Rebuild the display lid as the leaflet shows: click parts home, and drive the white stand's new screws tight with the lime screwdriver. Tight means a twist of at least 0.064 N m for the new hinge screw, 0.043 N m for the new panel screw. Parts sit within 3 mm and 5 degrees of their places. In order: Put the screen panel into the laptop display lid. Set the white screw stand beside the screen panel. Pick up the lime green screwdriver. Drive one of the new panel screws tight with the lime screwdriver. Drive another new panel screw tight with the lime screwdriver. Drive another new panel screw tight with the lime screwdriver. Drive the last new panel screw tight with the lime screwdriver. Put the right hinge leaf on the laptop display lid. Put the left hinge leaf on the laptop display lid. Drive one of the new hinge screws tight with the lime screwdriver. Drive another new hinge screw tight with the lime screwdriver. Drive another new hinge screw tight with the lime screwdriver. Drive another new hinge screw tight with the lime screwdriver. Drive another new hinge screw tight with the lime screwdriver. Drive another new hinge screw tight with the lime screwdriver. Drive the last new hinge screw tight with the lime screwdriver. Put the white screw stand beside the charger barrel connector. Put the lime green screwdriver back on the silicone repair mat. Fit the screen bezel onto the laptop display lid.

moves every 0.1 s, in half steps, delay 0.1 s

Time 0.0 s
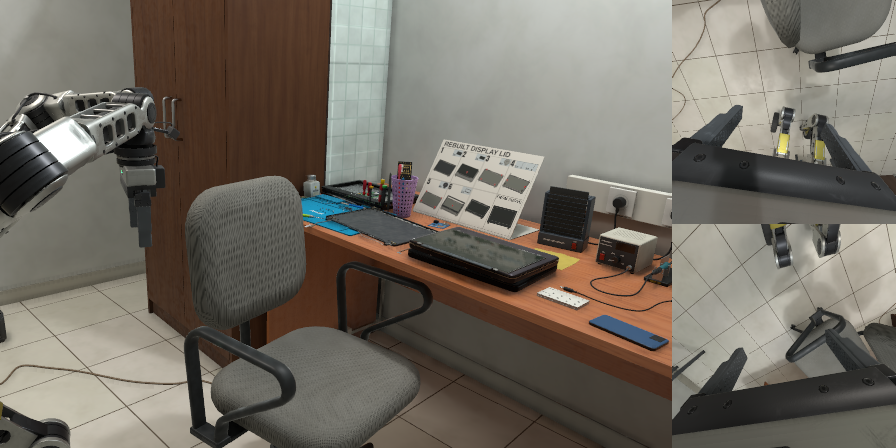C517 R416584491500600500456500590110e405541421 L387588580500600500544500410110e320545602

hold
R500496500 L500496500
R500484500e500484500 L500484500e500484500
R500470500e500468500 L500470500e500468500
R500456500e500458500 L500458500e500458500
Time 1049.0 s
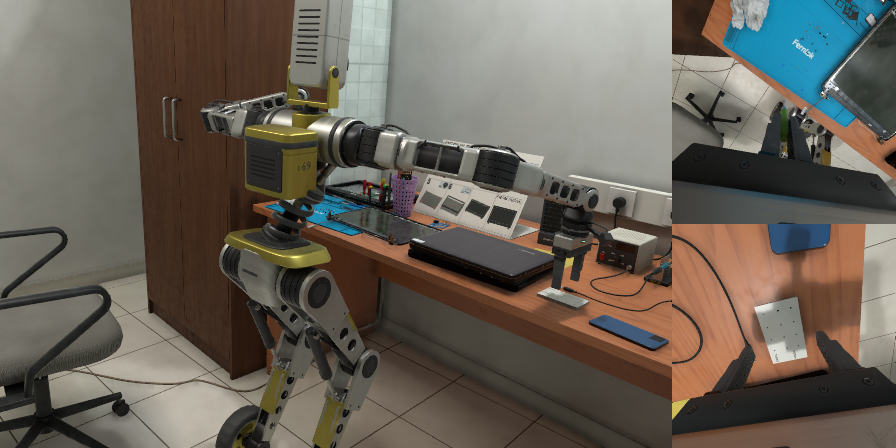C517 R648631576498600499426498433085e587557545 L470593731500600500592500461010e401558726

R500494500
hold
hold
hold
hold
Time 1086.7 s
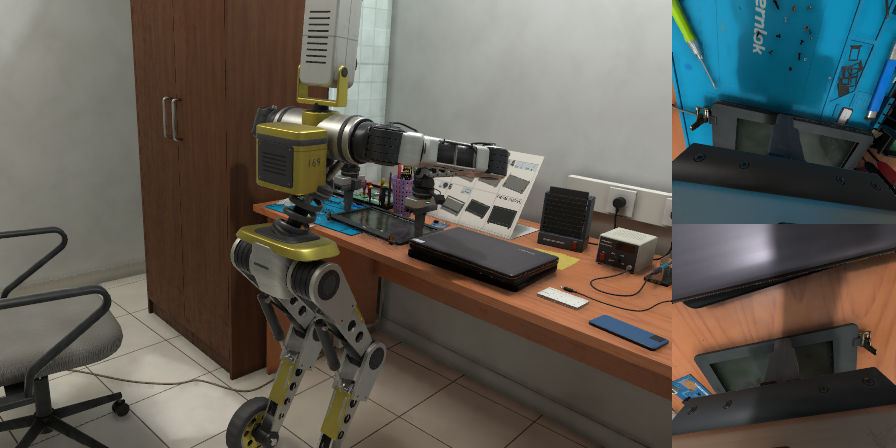C517 R571640684498600501427500431000e605567622 L515638744498600502573500569000e445573750

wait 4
L500502500
R500502500
R500504500 L500504500
R498506499 L500504500
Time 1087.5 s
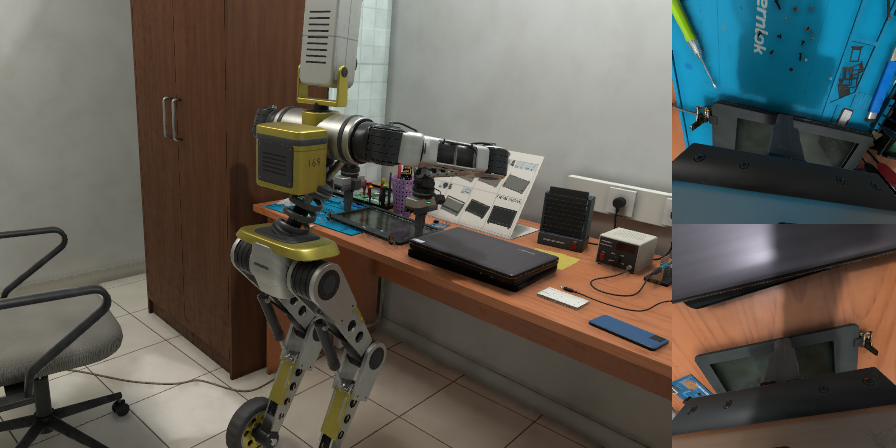C517 R571640684498600501427500431000e605567622 L515638744498600502572500569000e444573750

L500506500
R498508499 L500508500
L500510500
R498510499 L500512500
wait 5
R498512499 L500512500
R498514499 L500514500
R498516499
L500516500
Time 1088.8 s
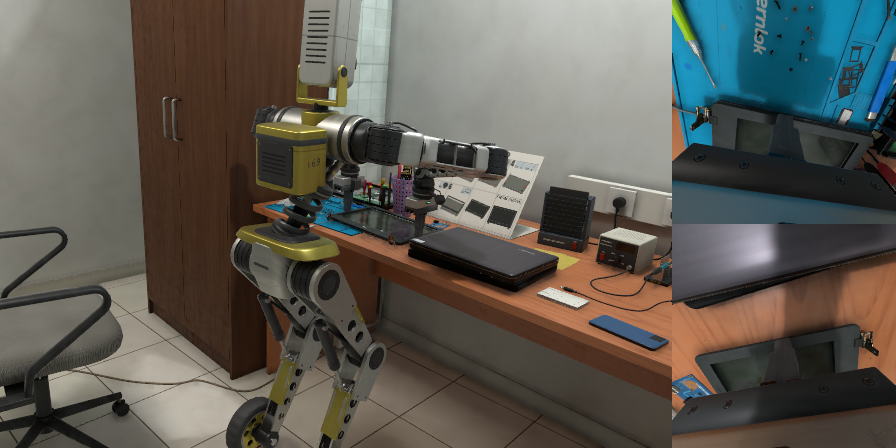C517 R571640684499600502427500431000e605567622 L515638744499600502572500569000e445573750

R498516499
L500518500
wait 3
R498512499 L500512500
R498508499 L500508500
R500506500 L500506500
R500504500 L500504500
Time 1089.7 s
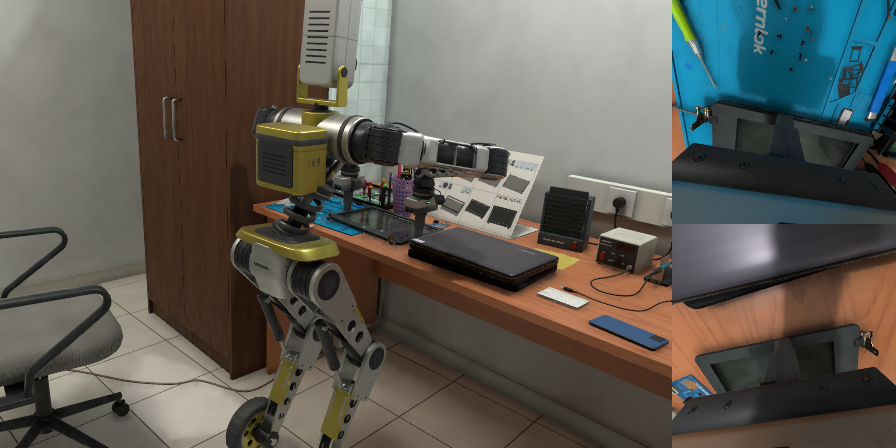C517 R571640684498600501427500431000e605567622 L515638744498600502572500569000e445573750

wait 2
R499504502
L497504501
hold
R499502504
L497504501
R501504504
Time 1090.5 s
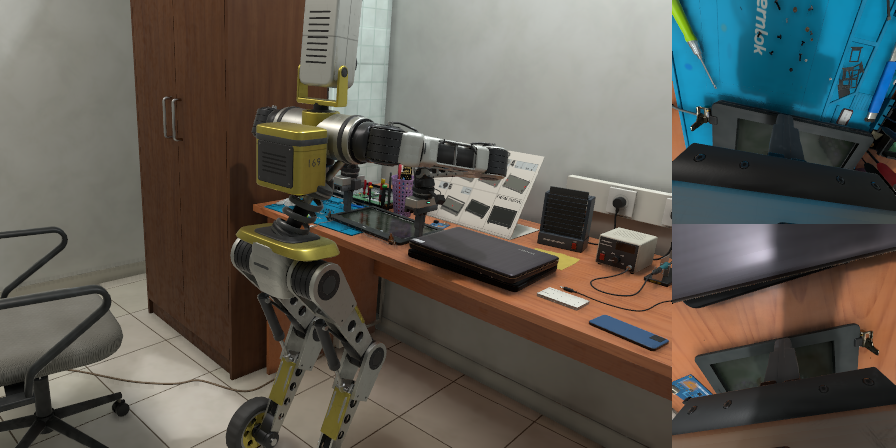C517 R571640685498600501427500431000e605567622 L514638744498600502572500569000e444573750

hold
L497504501
R499502502
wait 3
R499506502
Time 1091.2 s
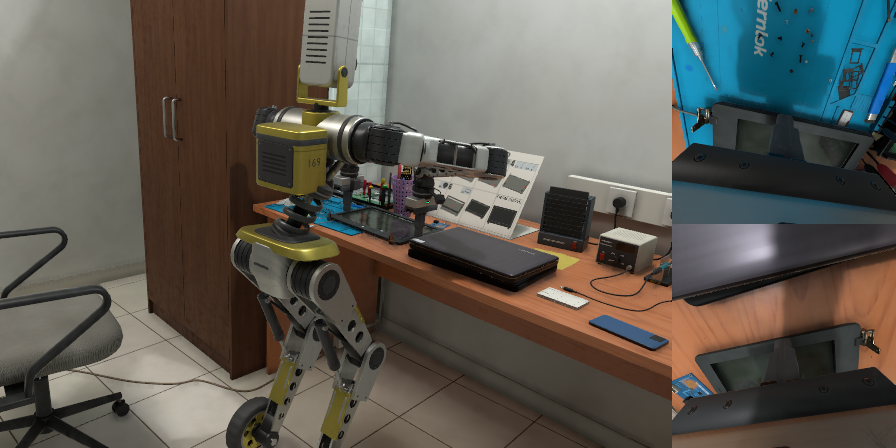C517 R571640685498600501427500431000e605567623 L514638744499600502572500569000e444573750

L500506500
R500508500 L500508500
R500510500 L500510500
L500512500
R500512500
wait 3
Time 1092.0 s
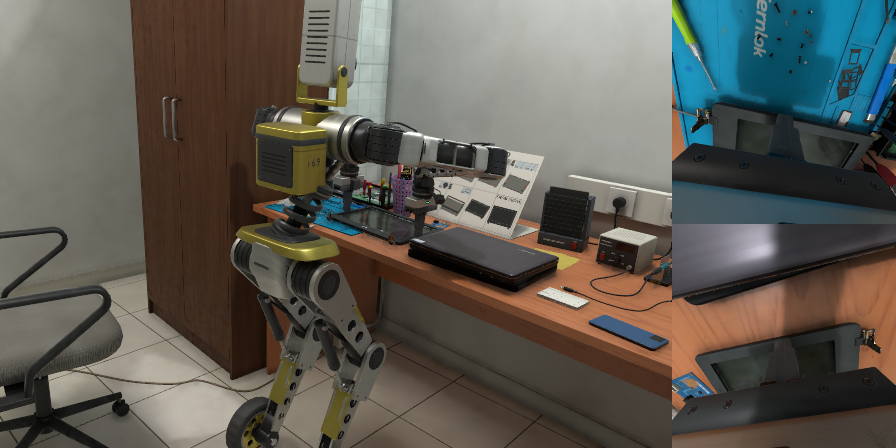C517 R571640686498600502427500431000e605568623 L514638744499600502572499569000e444573750

L499514497
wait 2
R501512498 L501512498
R500510500 L500510500
R500508500 L500508500
hold
R501506498 L501506498
R501504498 L501504498
L500502500
R500502500
R500500500 L500500500
R500498500
L500498500
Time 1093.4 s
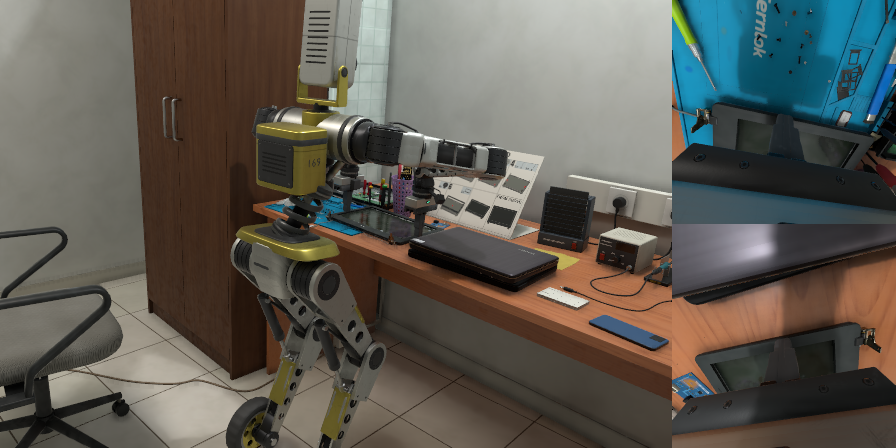C517 R571640686498600501427500431000e605567623 L514638744498600502572500569000e444573750

R500496500 L501496498
R500494500 L501494498
R502492501 L500492500
R502488501 L500486500
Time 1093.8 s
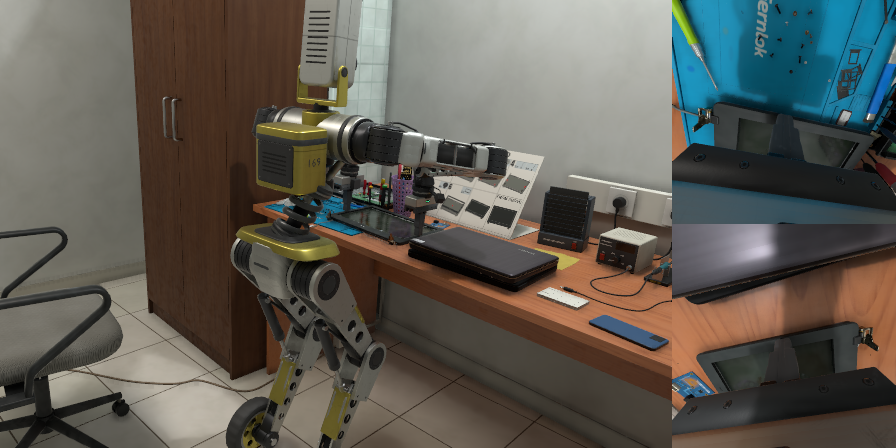C517 R571639686498600501427500431000e605567623 L514637744498600502572500569000e444572751

R500482500 L500482500
R500478500 L502478501
R501474498 L502474501
R501474498 L500474500
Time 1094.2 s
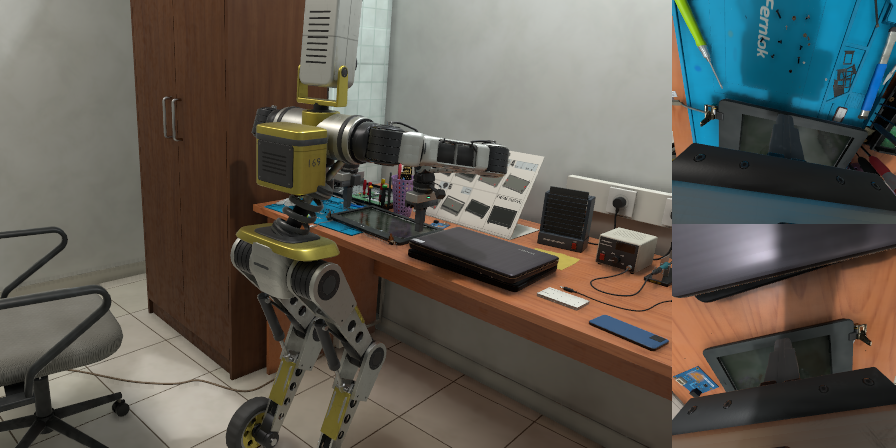C517 R571635686498600501427500431000e605565622 L514633744498600502572500569000e444570751

R500478500 L499478497
R500488500 L500488500
hold
R500500500
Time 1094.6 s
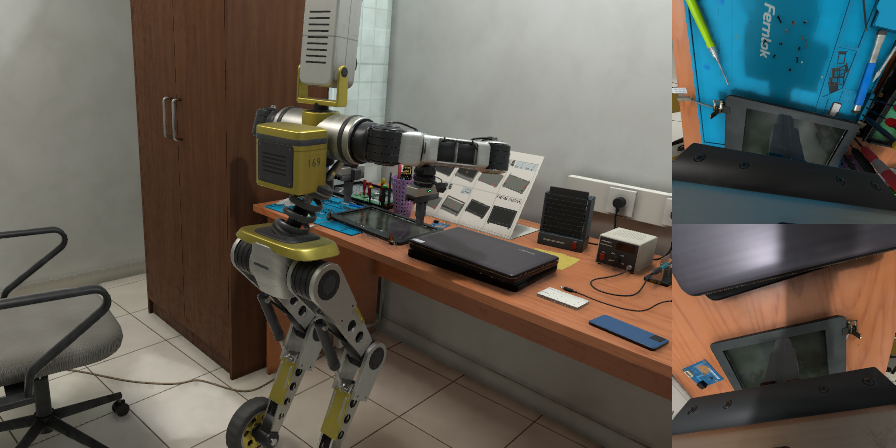C517 R571631685498600501427500431000e605563622 L514629744498600502572500569000e443569751

L500500500
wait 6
R500490500500500500540e502486501 L500490500500500500540
R500476500500500500540 L500474500500500500540
R499452502500500500540 L500450500500500500540
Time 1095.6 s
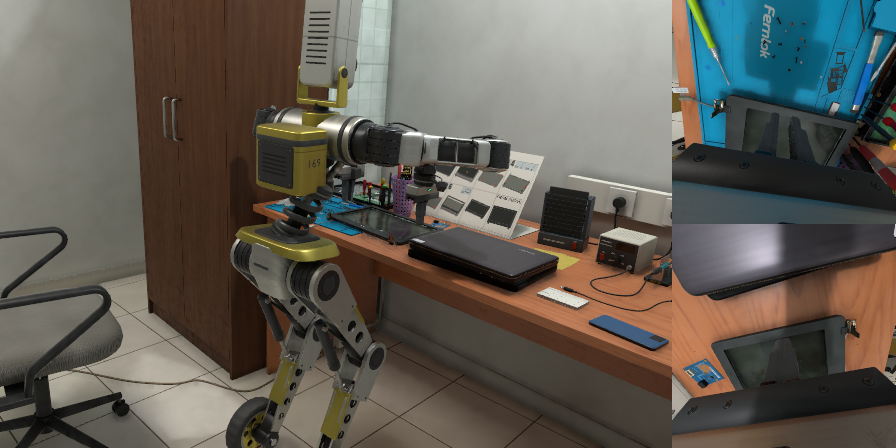C517 R571628685498600501427500431000e606561622 L514626744498600502572500569040e443569751

R500432500500500500540 L500432500500500500540
R500424500500500500540 L500424500e505462504
R500426500500500500540 L500426500e503466503
R500444500500500500540 L500446500e506476502
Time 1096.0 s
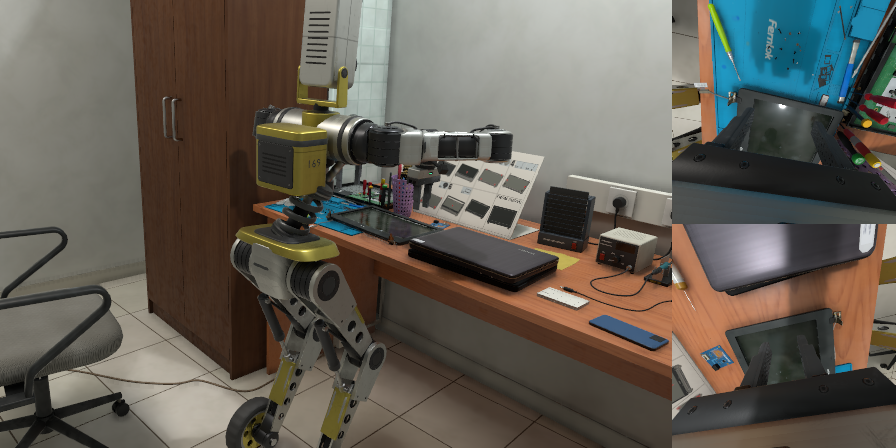C517 R571613686498600502427500431046e606554621 L514611744499600502572500569080e444562752

R500466500500500500534 L501468498
R500486500 L500484500
hold
hold
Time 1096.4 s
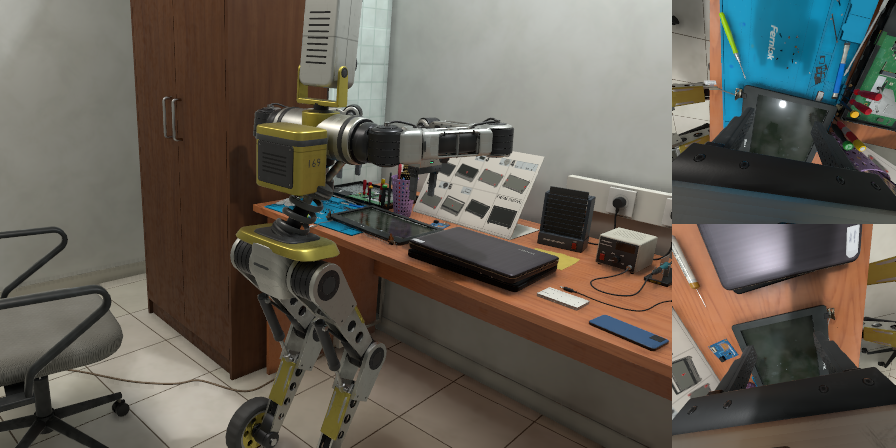C517 R571608685498600502427500431080e606552621 L514606744498600502572500569080e444560752

hold
L500484500
L497464497500506500500
L480450480498524499500
L457450459498546499500
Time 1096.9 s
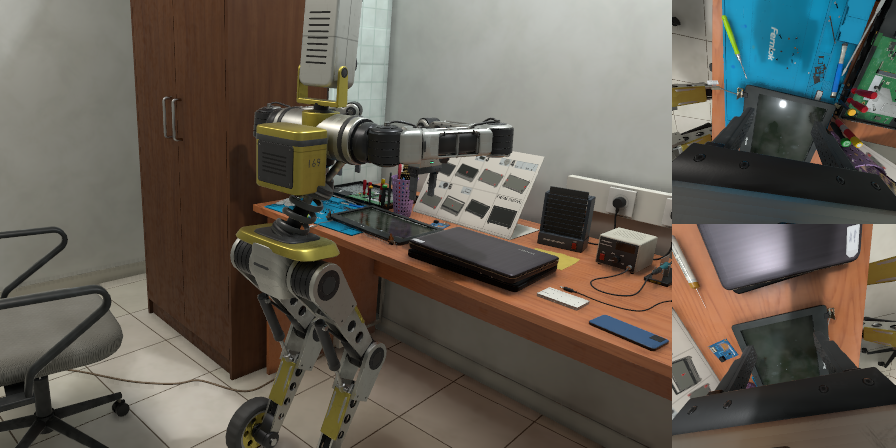C517 R571608686498600502427500431080e606552621 L513601743499600502575500566080e443558752

L437460439498570499500
L425478426497584501500
L436490436497572501500
L456494456496548499500
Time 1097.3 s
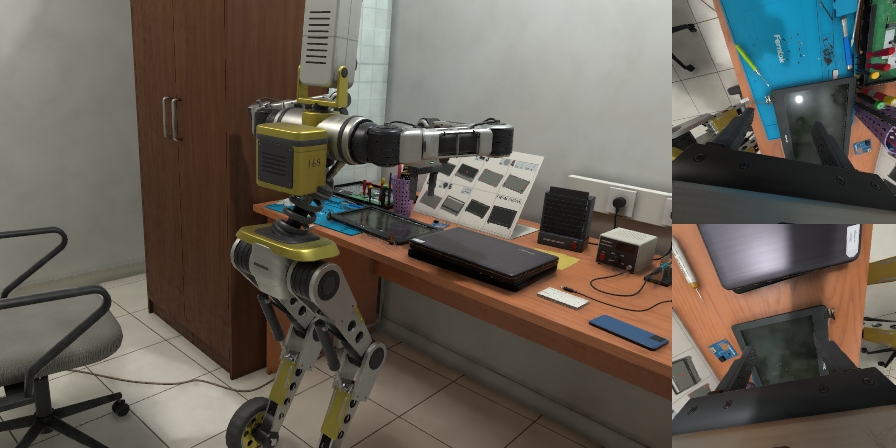C517 R571608686498600502427500431080e606552621 L500594730500600501598500520080e432556750

L478498479497524501500
hold
L501500498
L501500498498500499500
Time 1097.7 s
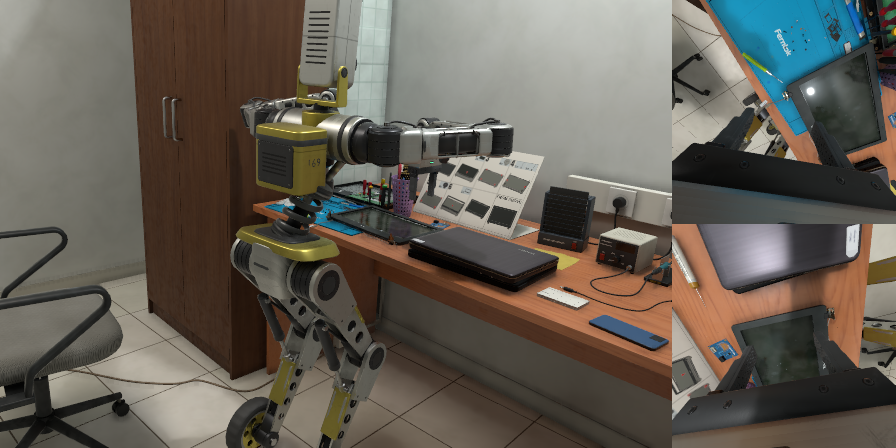C517 R571608686498600502427500431080e606552621 L496593726500600500600500504080e430556750

hold
hold
hold
B497500500
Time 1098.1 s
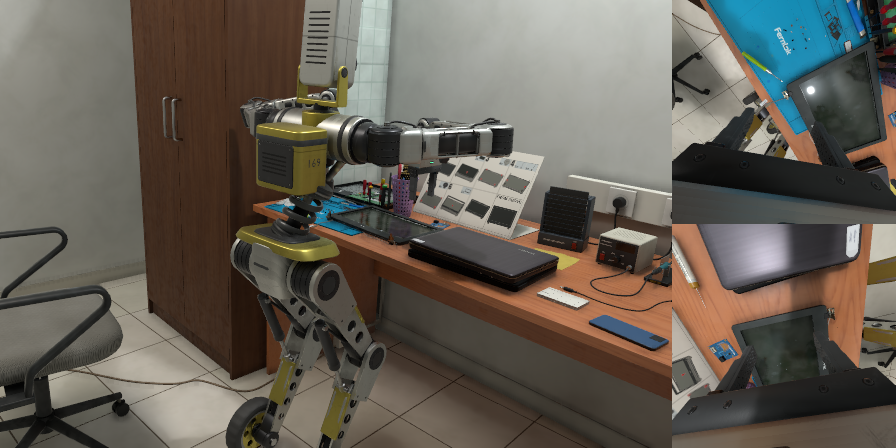C517 R571608686498600502427500431080e606552621 L496593726500600500600500504080e430556750

B493500500
B488500499
B483500499
L500500500 B478500499
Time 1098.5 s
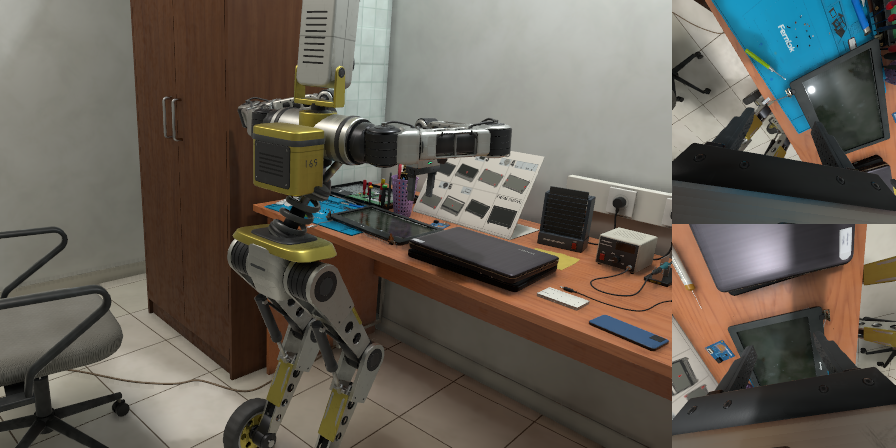C517 R568608682498600502427500432080e603552617 L493593722500600500600500504080e427556746

B473500498
B468500498
B463500498
B459500498
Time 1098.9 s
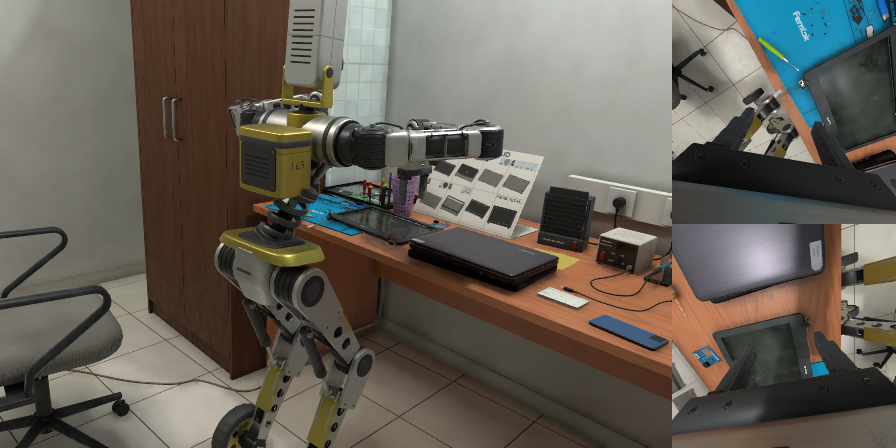C517 R559608672498600502427500432080e594552607 L484593712500600500600500504080e418556736

B456500497
B452500497
B448500497
B444500496
